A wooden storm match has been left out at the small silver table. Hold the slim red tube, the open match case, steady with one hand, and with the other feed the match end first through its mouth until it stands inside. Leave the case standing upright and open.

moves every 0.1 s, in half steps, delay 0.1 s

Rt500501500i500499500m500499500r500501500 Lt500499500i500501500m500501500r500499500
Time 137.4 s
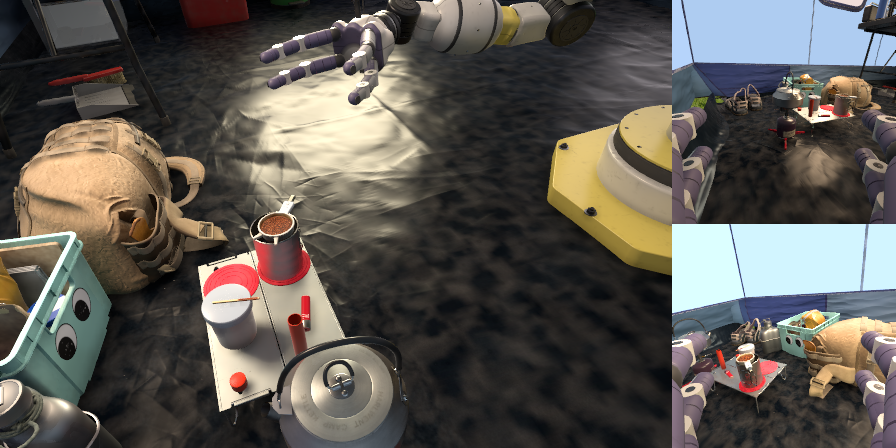C541 R483579458437507423423510564202t529383735i529616735m471616735r471384735e650584551 L613592289400507506506497600202t529617735i529383734m471383734r471617734e790579356

R493492492500498496500t500512500i500488500m500488500r500512500 L491502504t500488500i500512500m500512500r500488500
R483480480501494489500 L476504512499500497500i500512500m500512500r500488500
R473468464504490484500t500510499i500489499m500489499r500511499 L461508521500498496500t500490500i500511500m500511500r500489500
R465462453505486480500t500506499i500490499m500490499r500510499 L452510525500498496500t500494500i500511500m500511500r500489500
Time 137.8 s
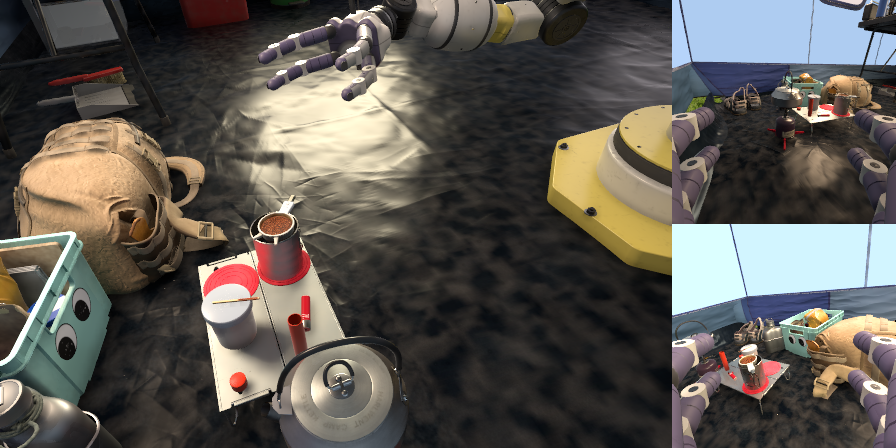C541 R481577455439510421422514561184t529395735i529605735m471605735r471395735e646584553 L609593290400508506506498600185t529605735i529395735m471395735r471605735e789580355

R463458441509486478500t500505500i500489500m500489500r500511500 L444512530498498495500t500495500i500511500m500511500r500489500
R461456431514486476500t500506500i500488500m500488500r500512500e363490510 L436514535499498493500t500494500i500511500m500511500r500489500
R465460422519488476500t500508500i500488500m500488500r500512500 L431514535499498493500t500493500i500511500m500511500r500489500
R467466414522492475500t500508500i500488500m500488500r500512500 L430514537499500493500t500492500i500511500m500511500r500489500
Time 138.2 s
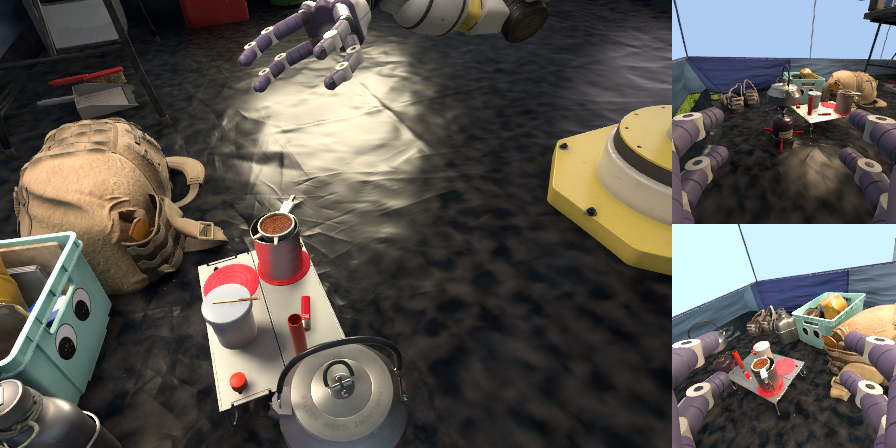C541 R473569441450525417420523555163t529403734i529591735m471591735r471409735e622583558 L596596297401511504504498600164t529598735i529408735m471408735r471592735e782582354

R473474411524496479500t500508500i500488500m500488500r500512500 L431514535499500493500t500492500i500511500m500511500r500489500
R478482406525498481500t500508500i500488500m500488500r500512500 L431516535500498491500t500492500i500511500m500511500r500489500e439522514
R484492407526500484500t500509500i500488500m500488500r500512500 L431514535500498491500t500491500i500512500m500512500r500488500e434522525
R490498403528504485500t500510500i500488500m500488500r500512500 L429514534500500491500t500491500i500512500m500512500r500488500e428520529
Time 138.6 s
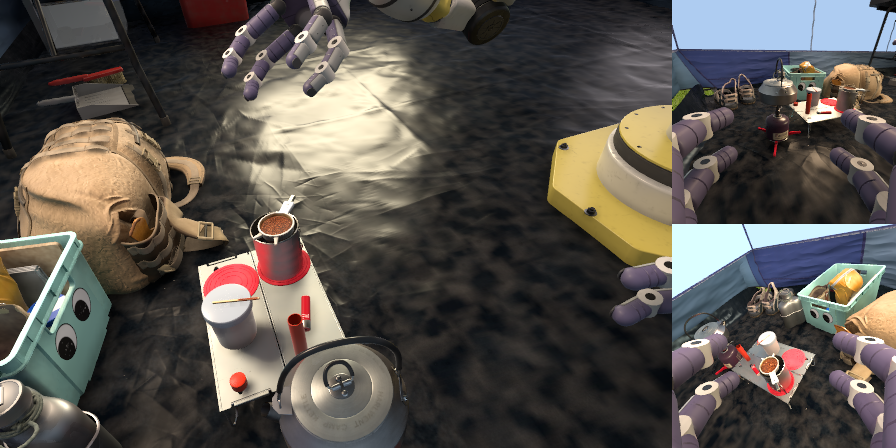C541 R468565422458546422422526557137t529414734i529576734m471576734r471424734e593580550 L581599305401516503503498600140t529587735i529422735m471422735r471578735e771587354

R497506404530508486500t500510500i500488500m500488500r500512500 L429514534500500491500t500491500i500512500m500512500r500488500e424518531
R503514405529510488500t500510500i500488500m500488500r500512500 L430516532500500491500t500491500i500512500m500512500r500488500e424518536
R507520405528512489500t500510500i500488500m500488500r500512500 L428516533499500493500t500490500i500512500m500512500r500488500
R509524406528512489500t500510500i500488500m500488500r500512500 L427516535499500493500t500490500i500512500m500512500r500488500
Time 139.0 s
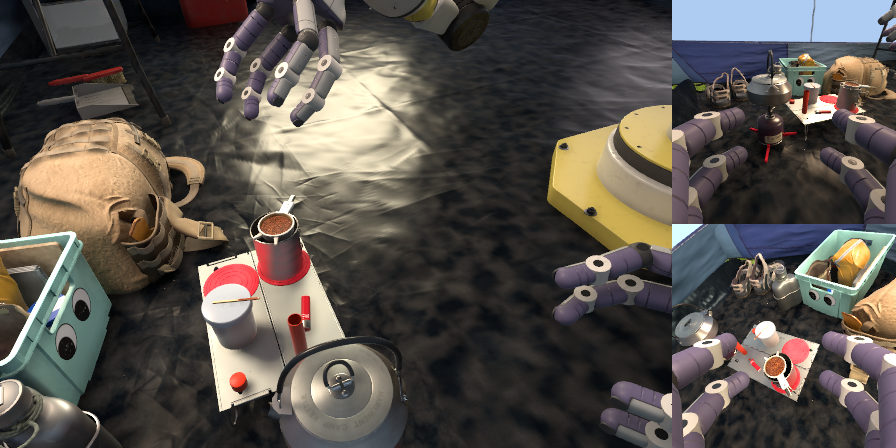C541 R467568402459565436429521567110t529427734i529562734m471562734r471439734e574576530 L566602312402520503502499600113t529575735i529436735m471436735r471563735e756591361

R513530408527514491500t500512500i500488500m500488500r500512500 L429512534500500491500t500490500i500512500m500512500r500488500
R515536407527516491500t500512500i500488500m500488500r500512500 L427514535500500491500t500489500i500512500m500512500r500488500
R519540413526518493500t500512500i500488500m500488500r500512500 L428514531500498491500t500488500i500512500m500512500r500488500
R520544411526518493500t500512500i500488500m500488500r500512500 L426516532500500491500t500488500i500512500m500512500r500488500
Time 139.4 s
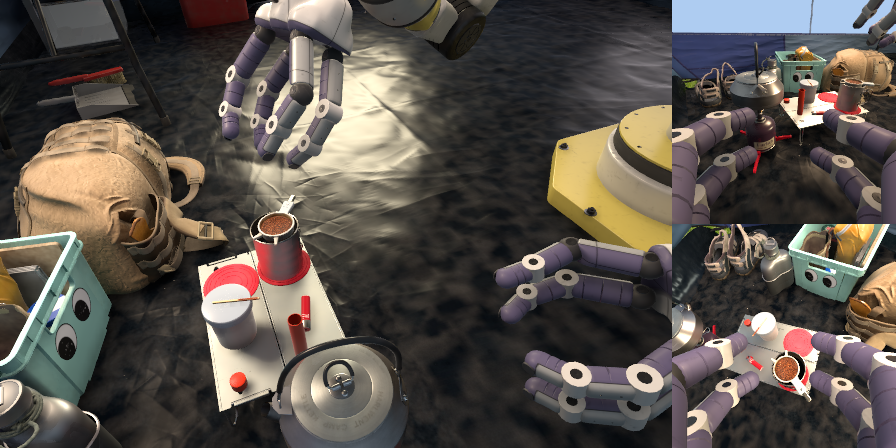C541 R470576384458579456439511578080t529441734i529547735m471547735r471453735e564573506 L550606318403524502502499600085t529561735i529451735m471451735r471549735e740593367

R522550415526518493500t500512500i500488500m500488500r500512500 L428516531499500493500t500488500i500513500m500513500r500487500
R523554418523518494500t500512500i500488500m500488500r500512500e497474391 L428516531499500493500t500487500i500512500m500512500r500487500
R524556420522518496500t500512500i500495500m500495500r500505500e503472396 L427514533499500493500t500487500i500511500m500511500r500489500
R525560423521520495500t500512500i500495500m500495500r500505500e507470396 L428514531500500491500t500487500i500506500m500506500r500494500
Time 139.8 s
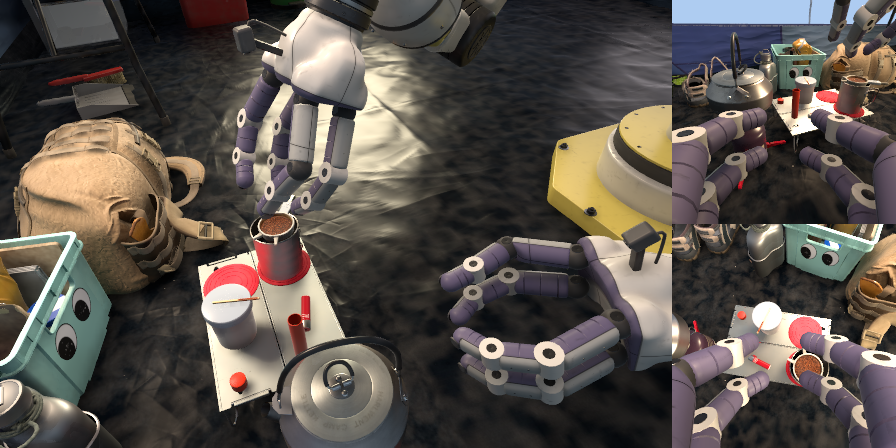C541 R474587367457588478451498587050t529457734i529533735m471533735r471468735e561568480 L534609325404529502502500600053t529545735i529466735m471466735r471533735e724592372

R525562428519520494500t500512500 L437514527t500487500i500504500m500504500r500496500
R524566434518518496500t500501499i500495499m500495499r500505499 L445512524501500494500t500498499i500503499m500503499r500497499e445490517
R521564445514514498500t500502499i500492498m500492498r500508498 L454510520501500494500t500497498i500508498m500508498r500493498e460494495
R513560462510512498500t500501500i500499500m500499500r500501500 L461506516t500497499i500502499m500502499r500498499e469496487
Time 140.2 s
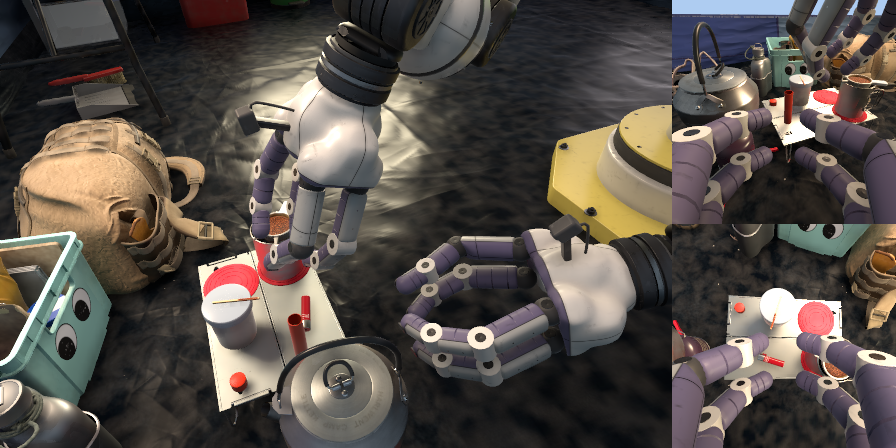C541 R478600354459591498465486592036t529467734i529528734m471528734r471472734e563560458 L521612331405532502503500600036t529534734i529472734m471472734r471528734e710590376

R506544479505506498500t500506499i500497499m500497499r500503499 L477506511499500497500t500493500i500504499m500504499r500495499e481496493
R504522491t500505499i500498499m500498499r500502499 L491502504t500494500i500503499m500503499r500496499e492498498
Rt500499500i500501500m500501500r500499500 L500500500t500498501i500497501m500497501r500503501e498500499
R502506501t500500501i500498500m500498500r500502500 Le501500498
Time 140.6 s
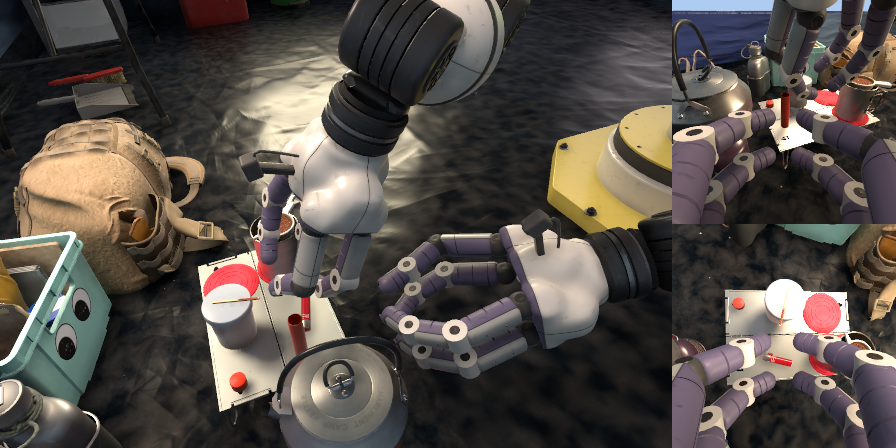C541 R480607350459591505469481593027t529472733i529524733m471524733r471476733e565556449 L517613333406534502502500600025t529527734i529476733m471476733r471523733e705590375

Ri500505502m500505502r500495502
Rt500501501
hold
R490512502 Lr500501500
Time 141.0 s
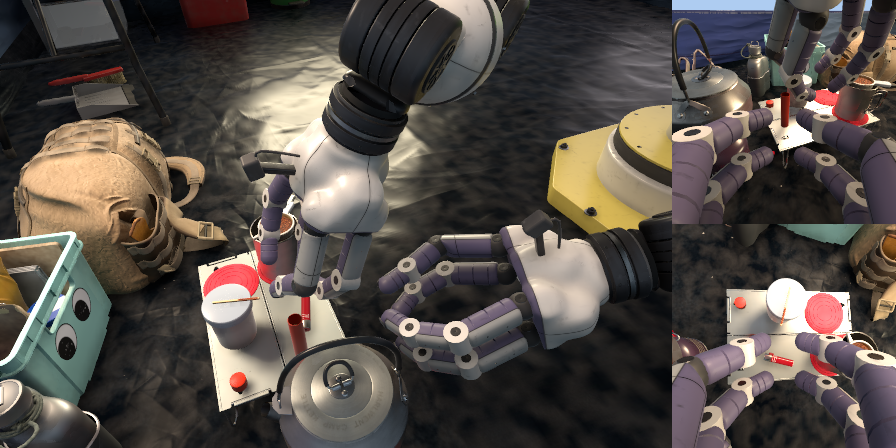C541 R480607350460591504468482593032t529471734i529528734m471528734r471472735e565557450 L517613333406534502502500600030t529528735i529473734m471473734r471527734e706590374

R476528504
R464540504
R464542504
R471536504497500501500
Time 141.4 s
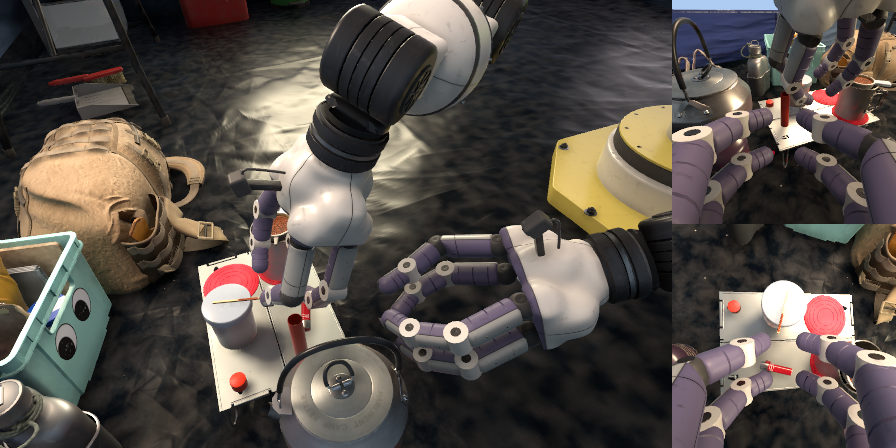C541 R474613351460592504468482593032t529471735i529529735m471529735r471471735e564556449 L517613333406534502502500600030t529528735i529472734m471472734r471528734e706590375

R481532502
R492520503
R497508501
R500502500
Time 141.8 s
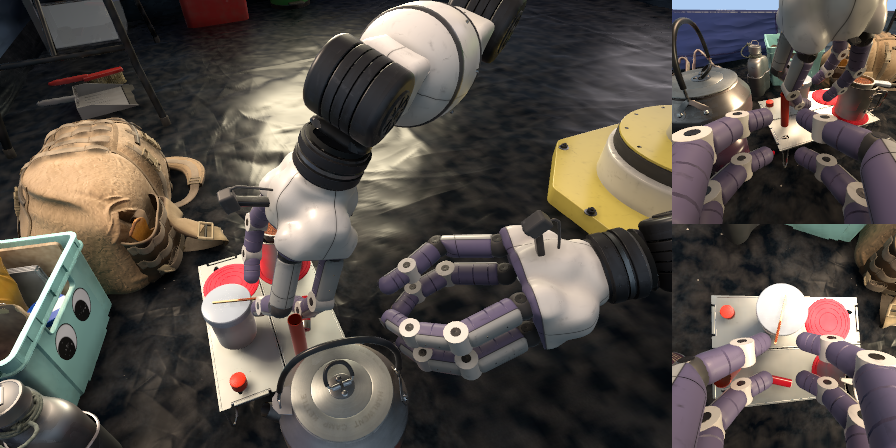C541 R471619351460592504469483593032t529471735i529529735m471529735r471471735e563555449 L517613333406534502502500600030t529528735i529472734m471472734r471528734e706590375

R501502498500500500500
hold
Rt500501500i500499500m500499500r500502500
Rt500505500i500495500m500495500r500505500
Rr500505500
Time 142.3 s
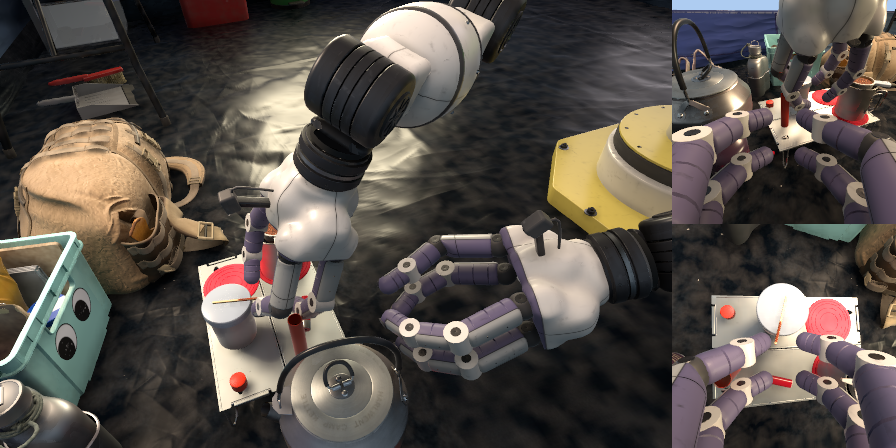C541 R471619351460592504469483593032t529471735i529529735m471529735r471471735e563555449 L517613333406534502502500600030t529528735i529472734m471472734r471528734e706590374

Rt500505500i500495500m500495500r500505500
Rt500505500i500495500m500495500r500505500
Rt500505500i500495500m500495500r500505500
Rt500505500i500495500m500495500r500505500
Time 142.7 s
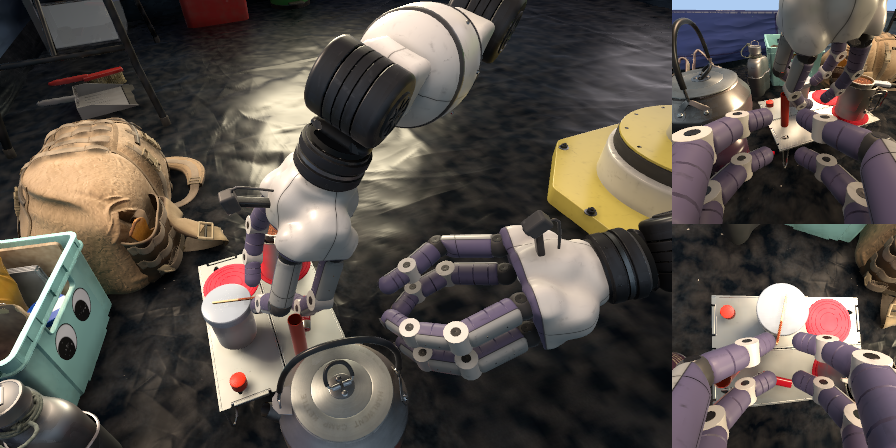C541 R471619351460592504469483593020t529478735i529523735m471523735r471477735e563555449 L517613333406534502502500600030t529528735i529472734m471472734r471528734e706590374

Rt500505500i500495500m500495500r500505500
Rt500505500i500495500m500495500r500505500
Rt500505500i500495500m500495500r500506500
Rt500505500i500494500m500495500r500506500
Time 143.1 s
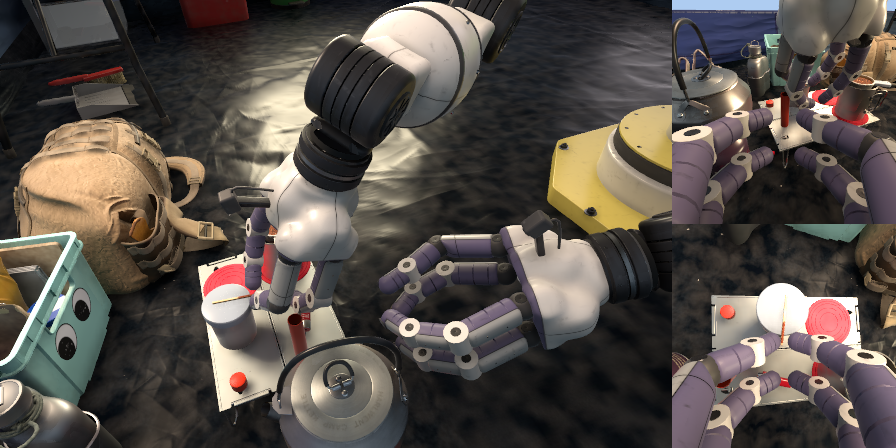C541 R471619351460592504469483593007t529484735i529517735m471517735r471483735e563555449 L517613333406534502502500600030t529528735i529472734m471472734r471528734e706590374

Rt500505500i500494500m500494500r500506500
Rt500501500i500498500m500499500r500501500
Rt500503498i500495497m500496498r500504498
Rt500506497i500491496m500492496r500508496
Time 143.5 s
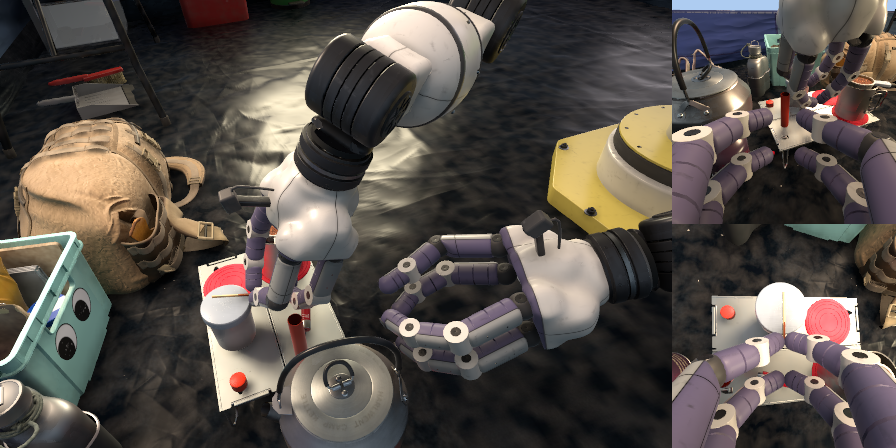C541 R471619351460591504469483593000t529489735i529513736m471512735r471489735e563555449 L517613333406534502502500600030t529528735i529472734m471472734r471528734e706590374

R500498500t500505498m500492497
R502492501
R502486501
R502484501
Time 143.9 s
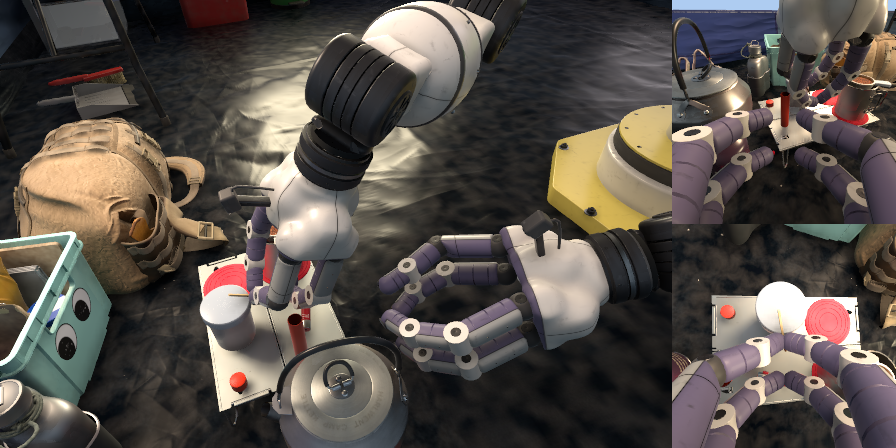C541 R471618351460592503469483593000t529490734i529510734m471511734r471490734e563555449 L517613333406534502502500600030t529528735i529472734m471472734r471528734e706590374

R500482500
R500482500e490494502
R500488500
hold
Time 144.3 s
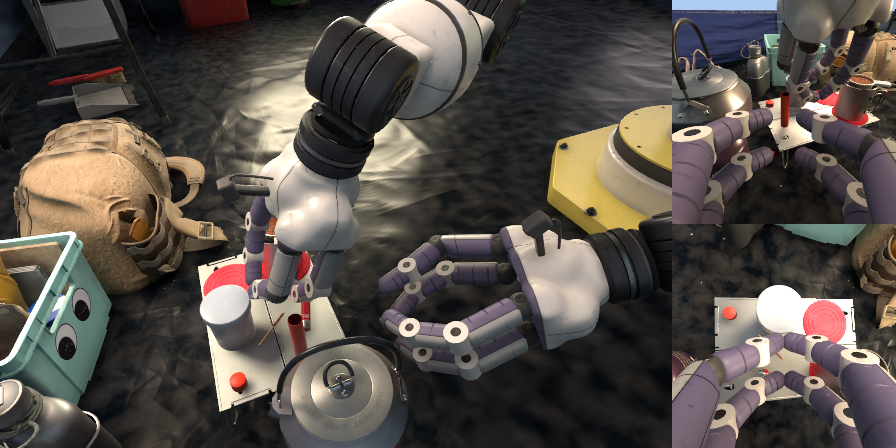C541 R471615351460591503469483593000t529490734i529511734m471511734r471490734e563555450 L517613333406534502502500600030t529528735i529472734m471472734r471528734e706590374

hold
Rt500502499i500497499m500497499r500504499
hold
R500496500504498500500 L500498500
R501490498513494497500i500497499r500504498 L500494500
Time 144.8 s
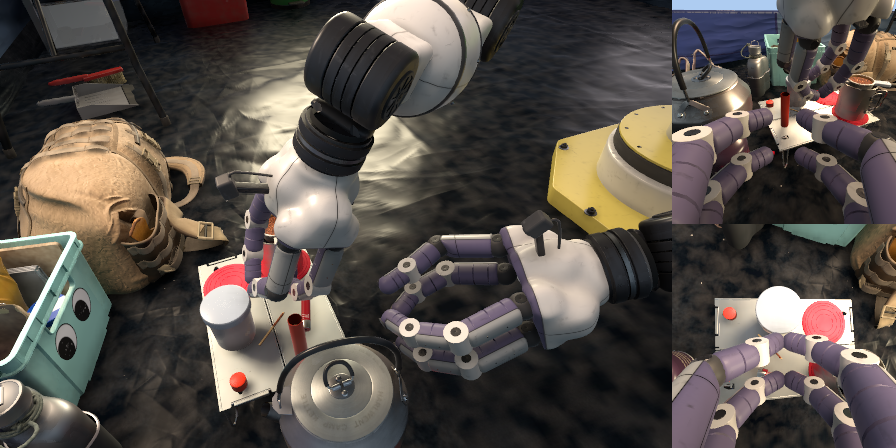C541 R471614351460592504469483593000t529489734i529511734m471511734r471489735e562555450 L517613333406534502502500600030t529528735i529472734m471472734r471528734e706590375

R500484496520488496500t500502499 L500490500
R499478493523484494500 L501490498
R500474496526480488500i500498499 L501490498
R500470496523478485500 L500488500
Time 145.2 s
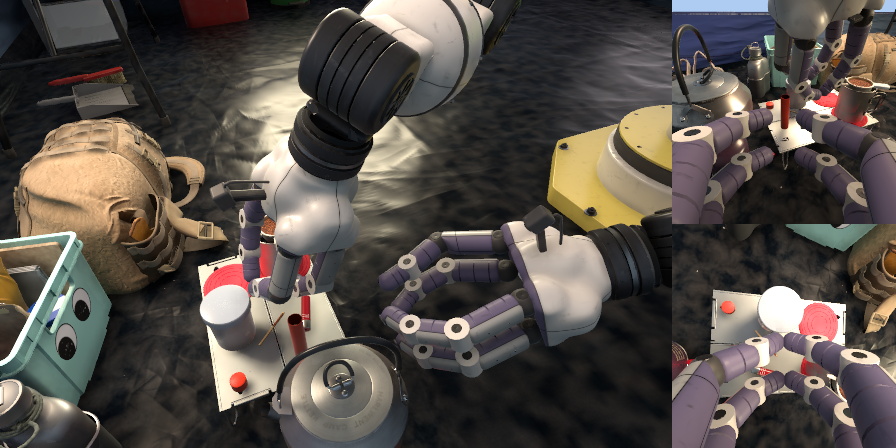C541 R471611351461592512460472587000t529489734i529511734m471511735r471489734e559548444 L517611333406534502502500600030t529528735i529472734m471472734r471528734e705589375

R499468493521474484500t500497500i500503500m500503500r500498500 L498486499e499500497
R501470494517474484500t500479501i500520501m500520501r500480501 L500486500e502502487
R502468492513472482500t500471501i500537501m500537501r500462501 L500486500e505504480
R502468492512470481500t500467500i500538500m500538500r500461500 L500484500500500500500e506504479
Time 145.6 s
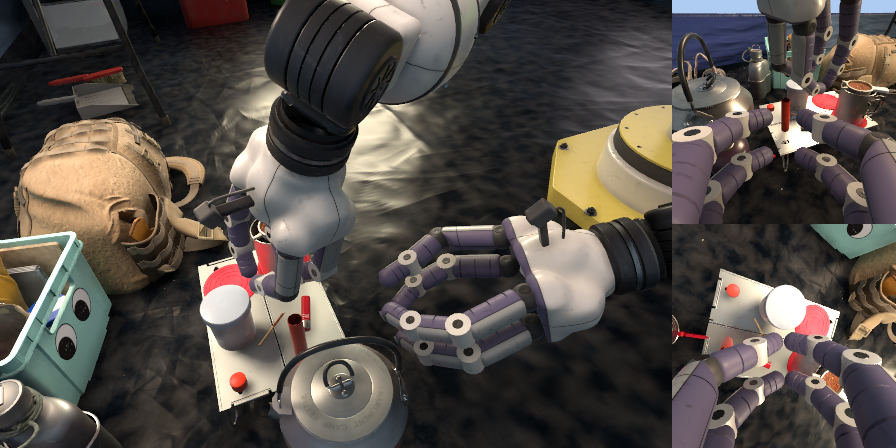C541 R472605350468593521442464573008t529483735i529516734m471516735r471485735e555536436 L517609332406534502502500600030t529528735i529472734m471472734r471528734e705590375

R500470491507470481500t500476499m500525499 L500484500e504502484
R502470492505470480500t500487499i500511499r500489499 L499484502e499500493
R501470494503470481500i500503500 L500482500e498500499
R502470492500470482500 L500480500e497500501
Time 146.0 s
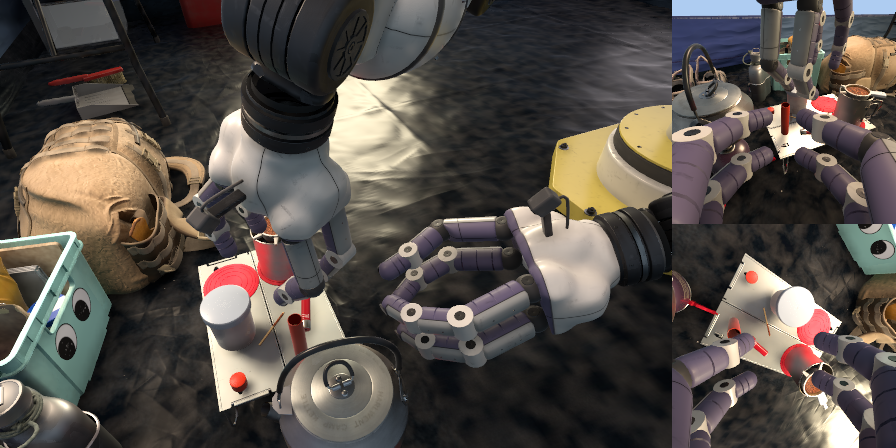C541 R472599348477595521422469555080t529448735i529553735m471553735r471447735e551528433 L517605333406534502502500600030t529528735i529472734m471472734r471528734e706590372

R499472493500470482500i500499500m500499500r500501500 L500482500
R499472493499468484500i500499500m500499500 L500482500
R499474493497468483500 L500478500
R501474494496468485500 L500476500
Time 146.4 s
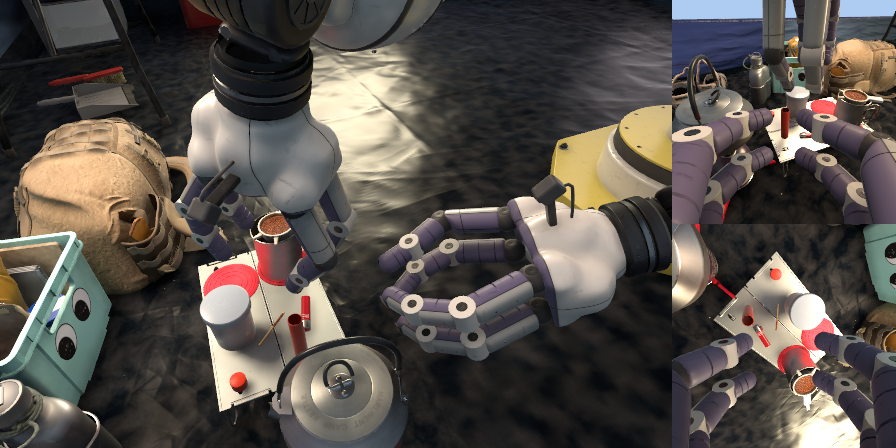C541 R473592346484597517408479533081t529447734i529553735m471553735r471447735e548523432 L517601332406534502502500600030t529528735i529472734m471472734r471528734e705590373

R499474493495468484500 L498478499
R500476491494468486500 L498478499
R499478493494468486500 L500478500e496500498
R499476493493468487500 L500478500e499500488
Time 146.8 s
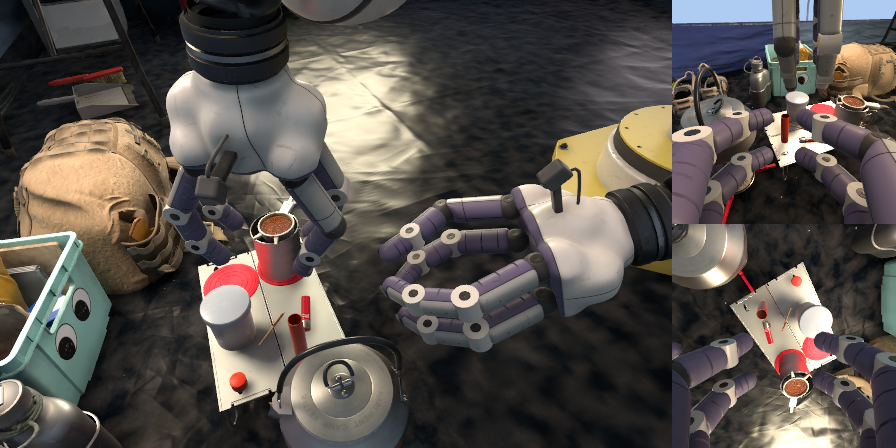C541 R473587345492599511401491510081t529447734i529553735m471553735r471447735e544520433 L517597332406534502502500600030t529528735i529472734m471472734r471528734e704589374

R499476493493468487500 L500480500e501502480
R498480495493468487500 L498480499e503502477
R498480495492466489500 L500482500e501502480
R496480496490466488500 L499480502e499500488
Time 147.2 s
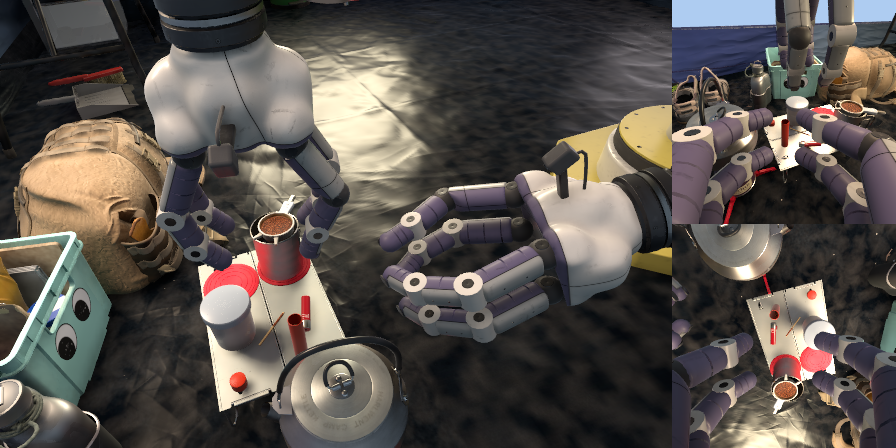C541 R474582343499600505401500485081t529447734i529553735m471553735r471447735e541516434 L517592332406534502502500600030t529528735i529472734m471472734r471528734e704590371

R498480495489468490500 L500484500e497500496
R496482494489466490500 L500486500e496500500
R496482494491466491500 L500486500e496500500
R495484497491468491500 L500486500e496498500
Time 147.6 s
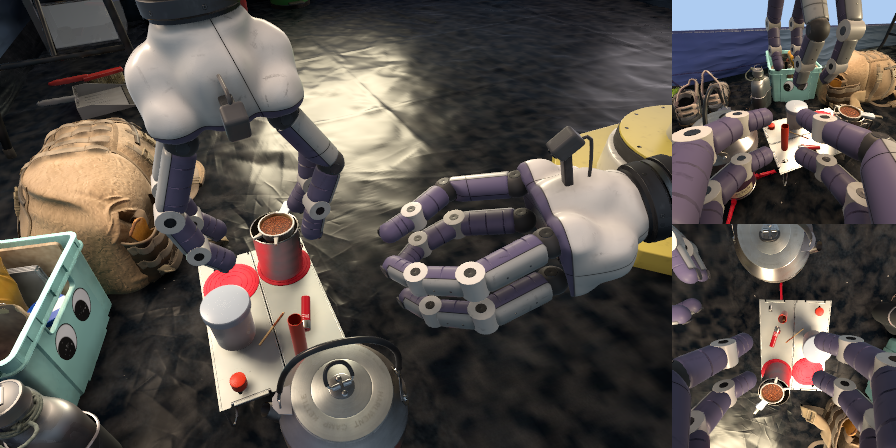C541 R474578341506600498409505459081t529447734i529553735m471553735r471447735e538512436 L517588332406534502502500600030t529528735i529472734m471472734r471528734e703590370

R495484497490468493500 L500484500e496498500
R494488499489466495500 L500488500
R493488496489466495500 L500488500
R492488498489466495500 L500490500
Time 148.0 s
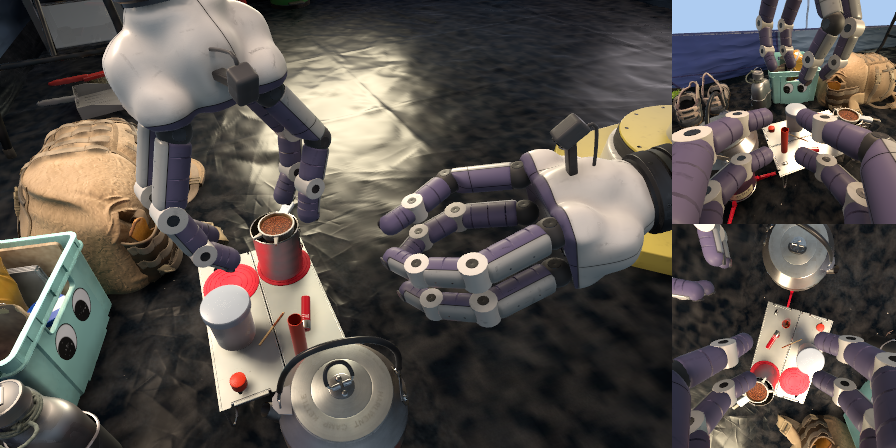C541 R473575340513599494423506436081t529447734i529553735m471553735r471447735e536507436 L517585333406534502502500600030t529528735i529472734m471472734r471528734e702589370

R492488498489468495500 L500490500
R488490501488468496500 L500490500
R488494501490472497500 L500490500
R490494502492476498500 L498492499
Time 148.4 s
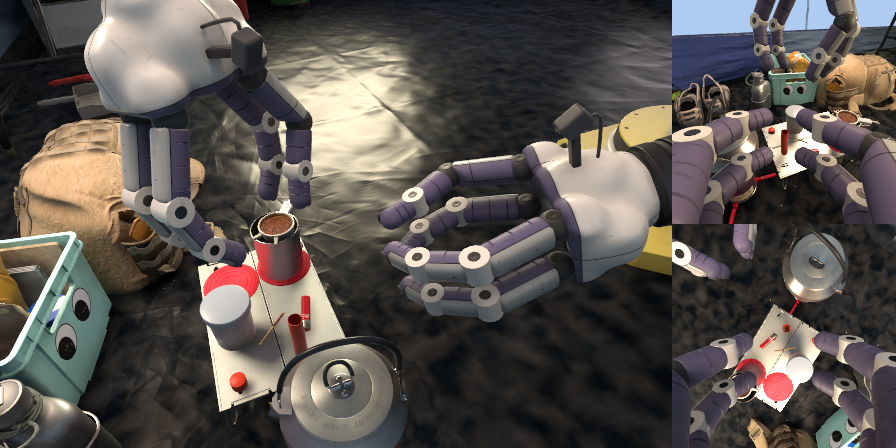C541 R471573340519598490442503419081t529447734i529553735m471553735r471447735e534501435 L517583332406534502502500600030t529528735i529472734m471472734r471528734e702589370

R496496500494484499500 L498494499
L500498500
hold
hold
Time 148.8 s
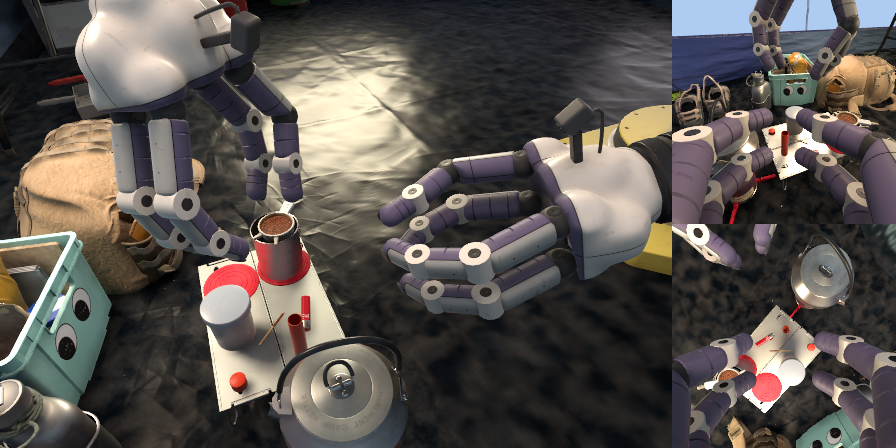C541 R470572340522597489453500412081t529447734i529553735m471553735r471447735e534498434 L517582332406534502502500600030t529528735i529472734m471472734r471528734e701589370

hold
R500508500 L500506500
R500522500e498526499 L501520503501500498500e501516503
R502538501e496554500 L501536503e500532504
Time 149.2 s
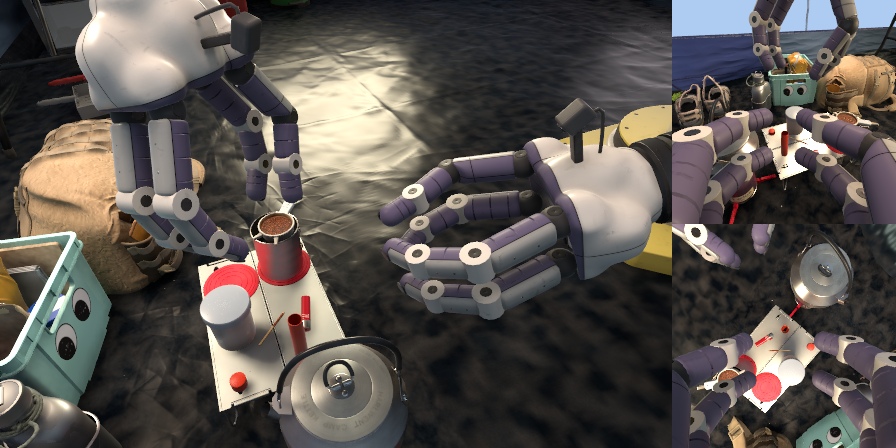C541 R470572340522597488453500412081t529447734i529553735m471553735r471447735e534498435 L517582332406534502502500600030t529528735i529472734m471472734r471528734e701589370

R501556503503500499500e496574500 L502552501e503544504
R502560501e496578500 L500556500e504548502
R502552501e494572499 L502550501500500500500e504546502
R500546500e494568499 L502544501e501542503
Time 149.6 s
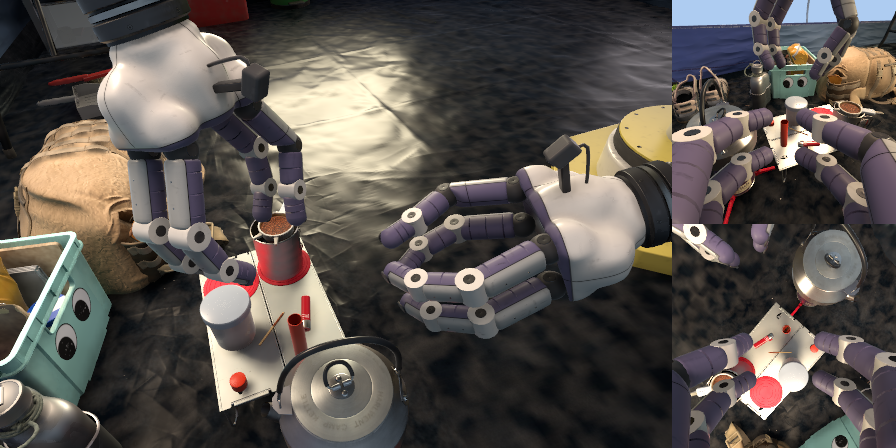C541 R470583340522597489453501412081t529447734i529553735m471553735r471447735e533513435 L517593333406535502502500600030t529528735i529472734m471472734r471528734e702597371

R500542500e494564499 L500540500e501542503
R502542501e494564499 L500544500e499542502
R502542501e492564498 L500542500e501542503
R500536500e492558498 L500534500e498542504
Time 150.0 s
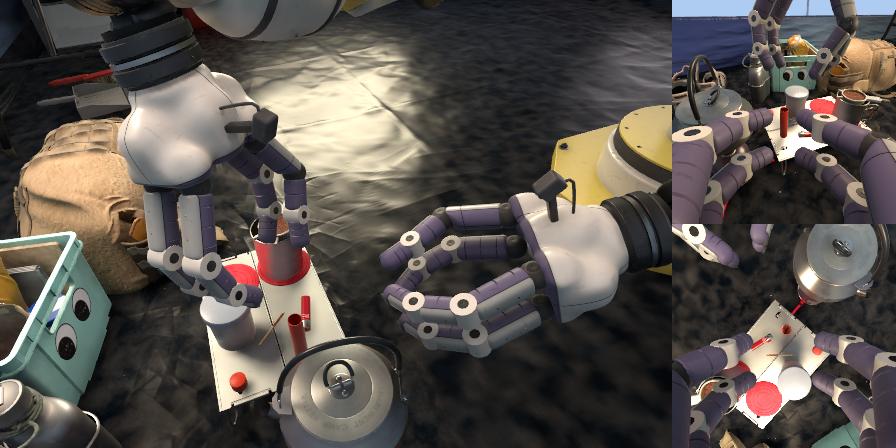C541 R470593340522597489453501412081t529447734i529553735m471553735r471447735e532528435 L518603333407536502502499600030t529528735i529472734m471472734r471528734e702606371

R499536497e491558496 L500536500e498542504
R501540498e493560496 L500540500e498544504
R502542501e493564496 L498540499e504546488
R500532500e493560496 L496530498e508550462
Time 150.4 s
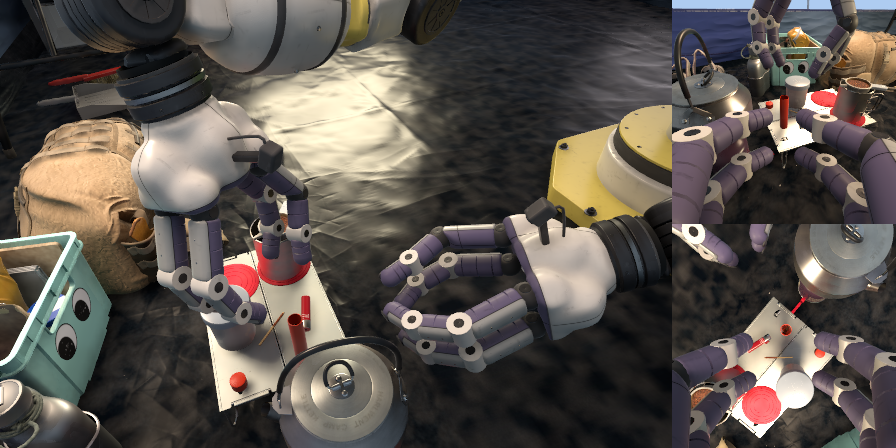C541 R470601340521597489453501412081t529447734i529553735m471553735r471447735e530542435 L518611333407536502502499600030t529528735i529472734m471472734r471528734e702615372

R498522499e491554496 L498524499499500502500e505550462
R498514499500498500500e490548493 L498516499e500542482
R496500498 L496500498
R499490497 L496492498
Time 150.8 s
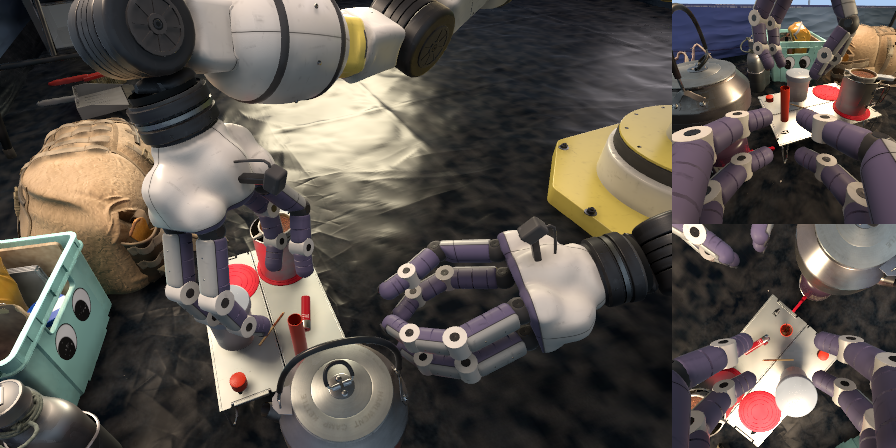C541 R470607340521597489453500412081t529447734i529553735m471553735r471447735e528555435 L517617333406535502502500600030t529528735i529472734m471472734r471528734e702625367

L498494499499500502500
hold
hold
R502522496498502499500t500498500i500502500m500502500r500498500
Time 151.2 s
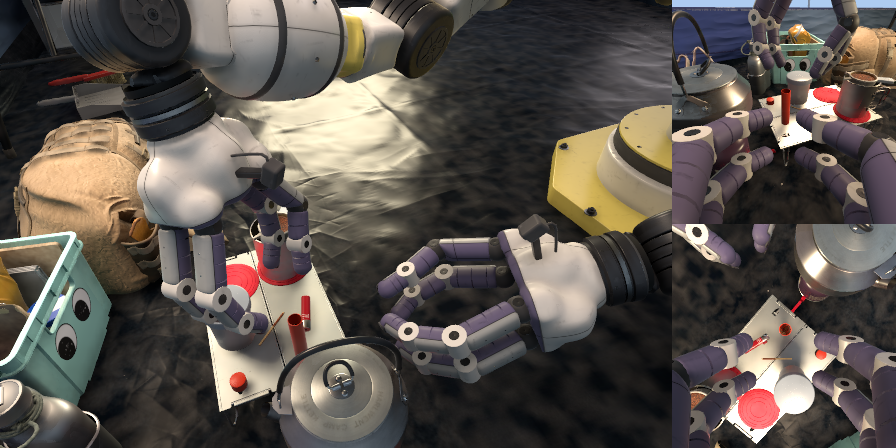C541 R470605340521597489453500412081t529447734i529553735m471553735r471447735e528554434 L517616332406535502502500600030t529528735i529472734m471472734r471528734e701626366

R502540496
R505564498t500499500
R504566500
R501560498
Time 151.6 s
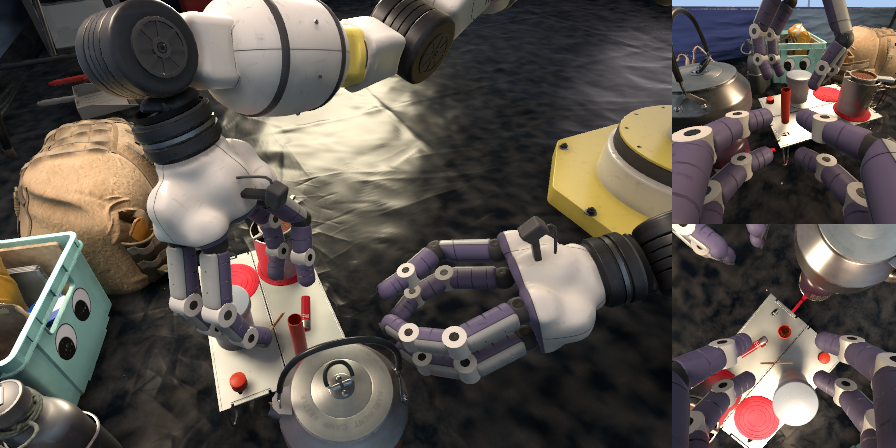C541 R470613340522597489453500412084t529445734i529554735m471554735r471446735e529557435 L517616332406535502502500600030t529528735i529472734m471472734r471528734e701626366

R500560500
R500558500
R500552500
R500536500
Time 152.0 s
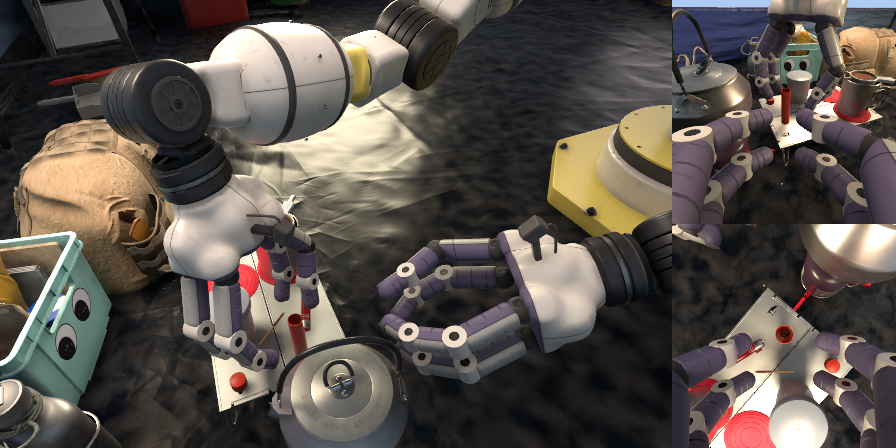C541 R471626339522597489453500412084t529445734i529555735m471555735r471445735e531560435 L517616332406534502502500600030t529528735i529472734m471472734r471528734e701626366

R500526500
R499514502
hold
hold
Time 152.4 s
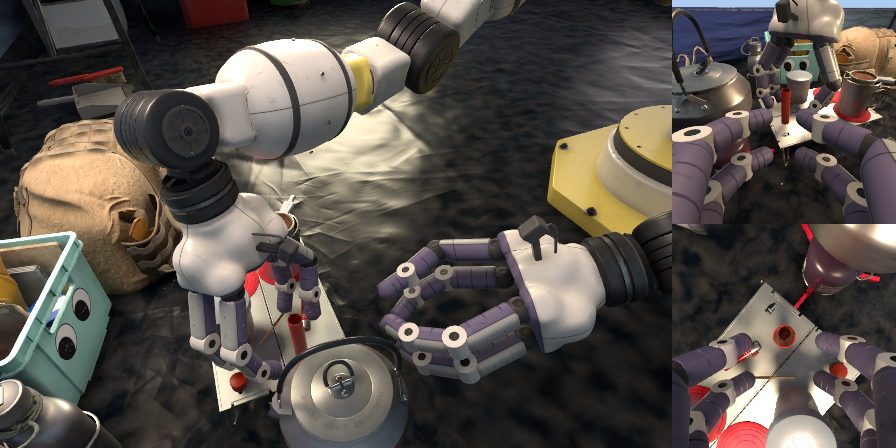C541 R471632339522597488453500412084t529445734i529555735m471555735r471445735e532562435 L517616332406534502502500600030t529528735i529472734m471472734r471528734e701626366

hold
R500504500
R498504499
R498504499
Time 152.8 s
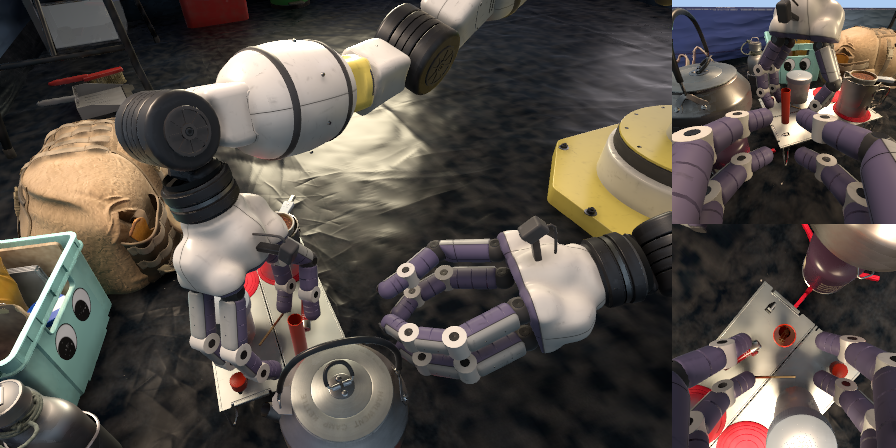C541 R470632339522597488453500412084t529445734i529555735m471555735r471445735e532562435 L517616332406534502502500600030t529528735i529472734m471472734r471528734e701626366

R498504499
hold
hold
hold
